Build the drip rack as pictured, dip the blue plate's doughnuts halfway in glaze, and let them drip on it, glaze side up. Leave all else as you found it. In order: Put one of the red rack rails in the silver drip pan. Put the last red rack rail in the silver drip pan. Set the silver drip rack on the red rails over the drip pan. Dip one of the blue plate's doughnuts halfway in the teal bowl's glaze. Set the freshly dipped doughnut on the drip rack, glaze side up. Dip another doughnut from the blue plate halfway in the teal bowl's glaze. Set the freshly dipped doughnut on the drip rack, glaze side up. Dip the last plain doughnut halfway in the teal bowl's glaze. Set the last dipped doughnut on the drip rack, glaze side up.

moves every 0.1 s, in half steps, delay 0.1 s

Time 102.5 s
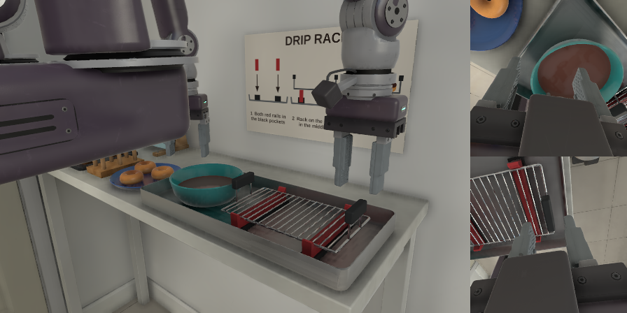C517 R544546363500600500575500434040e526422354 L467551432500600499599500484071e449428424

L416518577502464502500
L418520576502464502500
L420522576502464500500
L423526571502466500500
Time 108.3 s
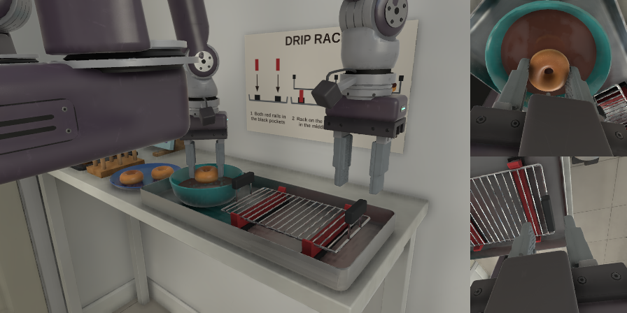C517 R544546363500600500575500434040e526422354 L483559415500600500600500500049e463435409

hold
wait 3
L496498501
hold
hold
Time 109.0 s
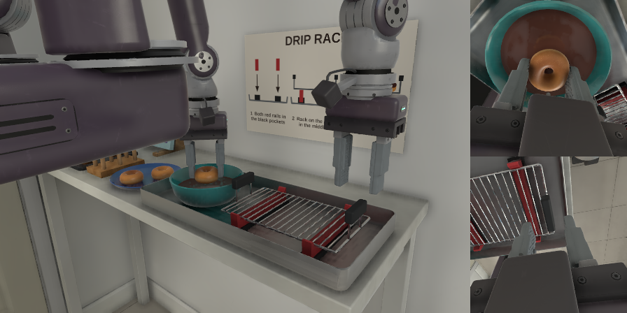C517 R544546363500600500575500434040e526422354 L483559415500600500600500500049e462435410

L498498500
R498498500500500500535
L498500500
L498504500
L498508500
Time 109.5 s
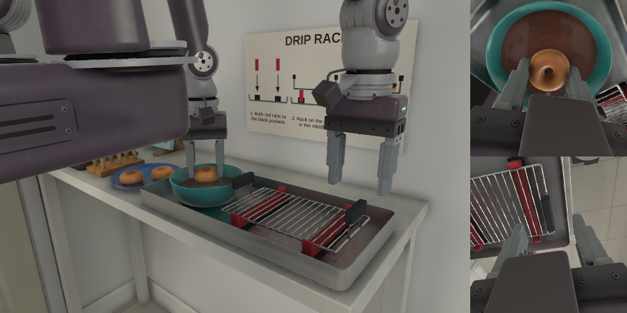C517 R544546363500600500575500434075e526422354 L483559415500600500600500500049e463436410

L498512498
L496516497
L496518497
L498518500
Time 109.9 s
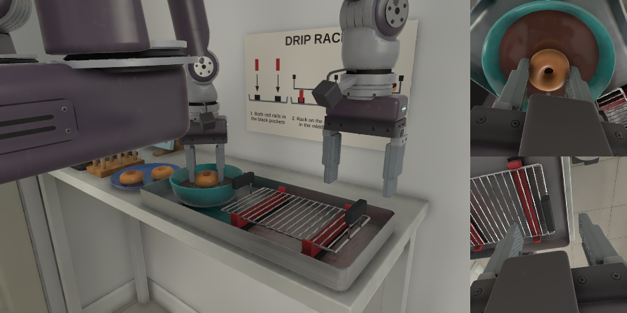C517 R544546363500600500575500434075e526422354 L483562415500600500600500500049e464438410

L498516500
L498510500
L496506497
hold
